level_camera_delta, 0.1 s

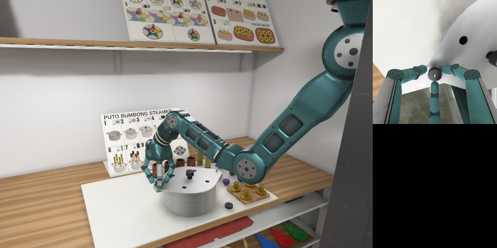R -85 446 790, 0 100 0, 93 0 -37, 39, tips 0 -28 152, 24 14 152, -24 14 152. Base. Camera 573, 1 28 96, 100 -2 0

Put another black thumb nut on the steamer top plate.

R500487500500500500501t500500500i501501500m500500500 B500500500
